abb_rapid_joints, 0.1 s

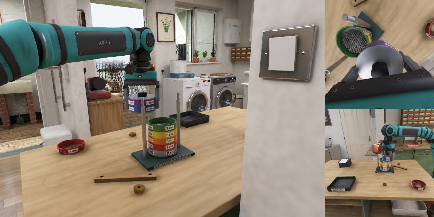R joints -5 24 61 0 95 -25, 889 74 177, 0 0 -100, -51 86 0, 100. Base. Camera 324 -435 342, 78 58 -23, 59 -81 -2
MoveAbsJ [-5.1,24.2,61.0,0.2,94.6,-25.5], vmax, fine, tool0;
g_MoveTo 99.5;
Set_base [0.0,0.0,0.0];

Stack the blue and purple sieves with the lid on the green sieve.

MoveAbsJ [-2.4,26.5,53.6,0.2,99.6,-25.1], vmax, fine, tool0;
g_MoveTo 89.5;
